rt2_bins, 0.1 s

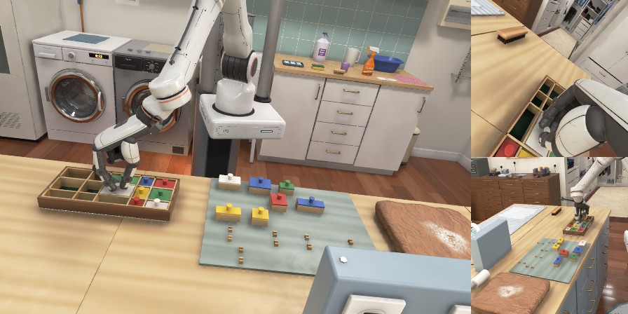R 483 -413 60, 4 2 -100, -20 -98 -3, 4, tips 22 53 176, 34 78 178, 9 79 178, -14 61 79, -31 60 72. Base. Camera 1259 -342 579, -84 26 -48, 23 96 12

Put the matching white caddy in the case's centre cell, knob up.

0 128 128 127 128 128 128 255 128 128 128 128 128 128 128 128 128 128 128 128 128 128 128 128 128 128
